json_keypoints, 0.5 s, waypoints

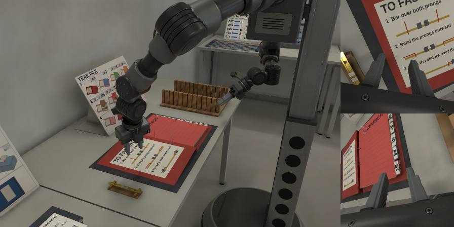R 245 -25 113, 68 39 -62, 0 -85 -53, 32. L 432 505 110, 15 -28 -95, -56 -82 15, 40. Base. Camera -40 1306 690, 35 -83 -43, -92 -39 1
{"right": {"points": [164.2, -72.3, 188.1, 245.4, -3.5, 126.9, 245.5, -47.3, 99.5]}, "left": {"points": [413.9, 538.7, 223.7, 415.7, 480.0, 114.8, 449.2, 529.1, 105.5]}, "base": [0.0, 0.0, 0.000]}

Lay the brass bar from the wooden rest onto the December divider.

{"right": {"points": [164.4, -72.1, 188.0, 245.5, -3.2, 126.8, 245.6, -47.0, 99.5]}, "left": {"points": [437.6, 600.6, 212.0, 438.8, 568.3, 92.6, 441.4, 628.3, 91.5]}, "base": [0.0, -0.1, 0.000]}
